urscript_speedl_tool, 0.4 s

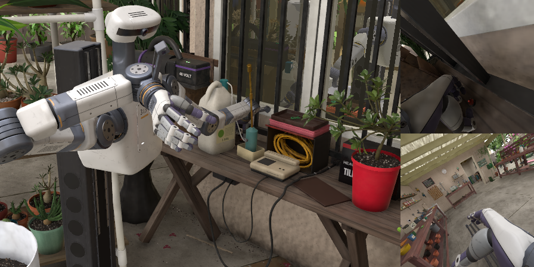R 11 350 964, 88 35 -31, -31 -7 -95, 96, tips 15 -12 123, 21 106 124, 4 106 125, -13 107 122, -28 104 102. L 210 881 2265, -2 100 -1, 36 0 -93, 21, tips 16 -22 106, 17 -72 107, 6 -44 74, -10 -40 66, -21 -39 60. Base. Camera 897, 1 35 94, 100 -2 0

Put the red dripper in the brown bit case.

speedl(in_tool([0.000, 0.000, 0.000, 0.00, 0.00, 0.00]), a=5) # right
rq_move(0) # right
set_thumb([0.000, 0.000, 0.000]) # right
set_index([0.000, 0.000, 0.000]) # right
set_middle([0.000, 0.000, 0.000]) # right
set_ring([0.000, 0.000, 0.000]) # right
set_little([0.000, 0.000, 0.000]) # right
speedl(in_tool([0.002, 0.000, 0.045, 0.00, 0.00, 0.00]), a=5) # left
rq_move(199) # left
set_thumb([0.000, 0.000, 0.000]) # left
set_index([0.000, 0.000, 0.000]) # left
set_middle([0.000, 0.000, 0.000]) # left
set_ring([0.000, 0.000, 0.000]) # left
set_little([0.000, 0.000, 0.000]) # left
set_base([0.000, 0.000, 0.000])
